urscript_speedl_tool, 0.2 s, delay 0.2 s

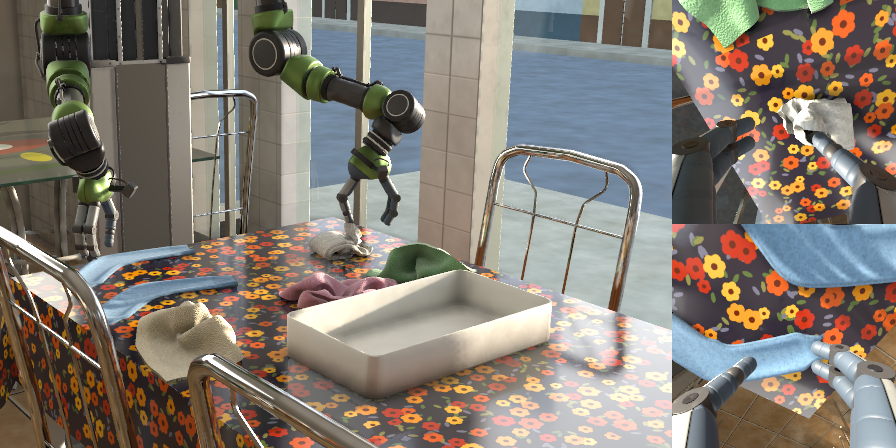R -445 541 1811, 1 100 -2, -24 -2 -97, 59, tips 0 -39 145, 12 38 147, -12 38 147. L 76 532 2013, 0 100 0, -97 0 -24, 62, tips 0 40 145, 12 -39 147, -12 -39 147. Base. Camera 1391, 0 26 97, 100 -2 0

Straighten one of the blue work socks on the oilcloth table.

speedl(in_tool([-0.009, 0.003, 0.002, 0.02, -0.01, -0.02]), a=5) # right
rq_move(156) # right
set_thumb([0.000, 0.010, 0.000]) # right
set_index([0.000, -0.010, 0.000]) # right
set_middle([0.000, -0.010, 0.000]) # right
speedl(in_tool([-0.023, 0.121, -0.025, 0.00, 0.00, -0.07]), a=5) # left
rq_move(150) # left
set_thumb([0.000, -0.010, 0.000]) # left
set_index([0.000, 0.010, 0.000]) # left
set_middle([0.000, 0.010, 0.000]) # left
set_base([0.000, 0.000, 0.00])
